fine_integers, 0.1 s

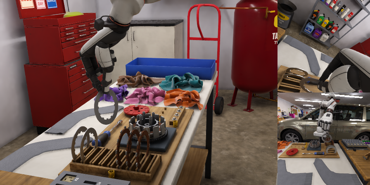R 663 309 239, -5 -8 -100, 100 3 -6, 0, tips 21 59 176, 23 77 178, 9 64 89, -15 60 80, -31 59 72. Base. Camera 10 933 506, 61 -74 -30, -78 -63 -4
66295,30859,23910,21701,22450,-1490,0,2132,5936,17607,2322,7656,17753,935,6408,8900,-1458,6017,8010,-3117,5905,7236,0,0,0

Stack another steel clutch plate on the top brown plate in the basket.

66868,26589,23047,25796,21257,-2416,0,2326,7714,16921,2609,5961,17063,931,6418,8859,-1481,5990,8024,-3044,5860,7273,-9,-4,1
